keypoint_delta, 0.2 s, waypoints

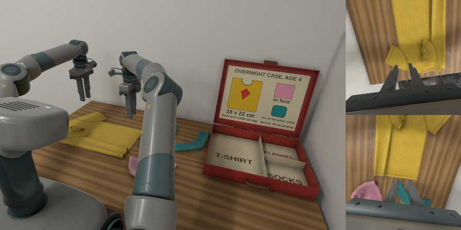R -167 507 923, 0 100 0, 28 0 96, 30. L -439 505 1077, 0 100 0, -28 0 -96, 36. Base. Camera 651, 3 48 88, 100 -6 0

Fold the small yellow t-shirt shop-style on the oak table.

R501503504500500499500500499 L502503504499501499499501499 B526500500
